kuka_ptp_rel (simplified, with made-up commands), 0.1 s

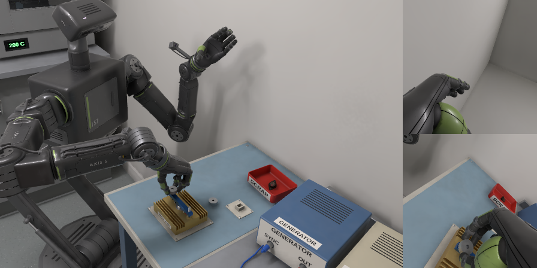R joints 105 56 -96 106 112 -59 -20, 458 -159 73, -1 0 -100, 39 92 -1, 17, tips 15 31 123, 24 63 125, 5 62 125, -10 40 62, -21 40 56. L joints 35 15 1 138 32 -36 70, 418 144 393, 44 -83 33, -48 -53 -70, 96, tips 15 12 123, 21 -106 124, 4 -106 125, -13 -107 122, -28 -104 102. Torso joints 295. Base. Camera 860 -874 756, -35 78 -52, 90 44 5

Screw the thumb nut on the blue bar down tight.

R: PTP_REL {A1 2.49, A2 -0.06, A3 -2.42, A4 3.37, A5 -7.80, A6 0.52, A7 14.71}
R: GRIP(1.9)
R: SET_thumb({thumb_x 0.0, thumb_y -1.2, thumb_z 0.8})
R: SET_ring({ring_x 0.0, ring_y 0.0, ring_z -1.3})
L: PTP_REL {A1 -0.04, A2 0.03, A3 0.00, A4 -0.07, A5 0.04, A6 0.09, A7 -0.03}
